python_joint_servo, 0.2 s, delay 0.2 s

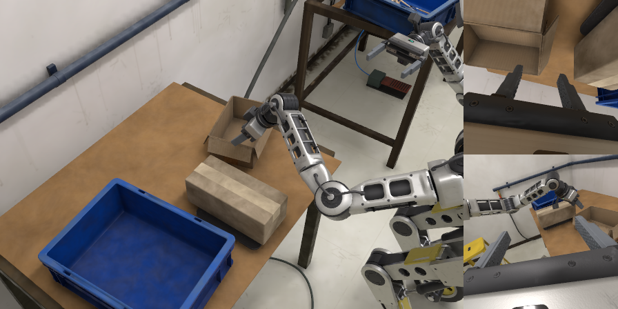R joints 17 33 4 128 -76 70 -30, 376 -110 316, 23 97 -10, 97 -23 -4, 110. L joints 61 32 -49 80 36 -80 41, 648 238 157, 60 8 -80, -13 99 0, 59. Torso joints 325. Camera 82 1048 1130, 41 -55 -73, -81 -59 -1
right.servo_j([0.305, 0.580, 0.065, 2.234, -1.322, 1.219, -0.529])
right.gripper.move(0.110)
left.servo_j([1.070, 0.551, -0.862, 1.396, 0.624, -1.388, 0.716])
left.gripper.move(0.059)
torso.move(0.325)

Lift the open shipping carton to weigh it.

left.servo_j([1.151, 0.450, -0.851, 1.227, 0.679, -1.557, 0.755])
